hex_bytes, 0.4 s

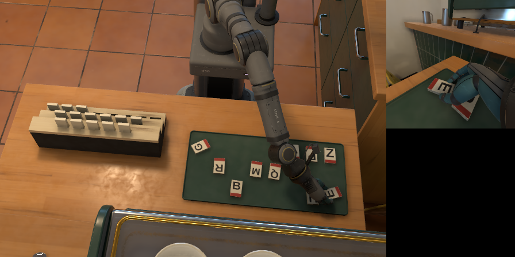R 399 1318 545, 62 77 16, 25 0 -97, 17, tips 13 18 104, 14 59 105, 6 36 59. Base. Camera 1334, -1 86 51, 100 1 0

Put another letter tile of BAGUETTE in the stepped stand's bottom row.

8747E5765800800800F887FA79D81E7F285E8258008017D7800800800
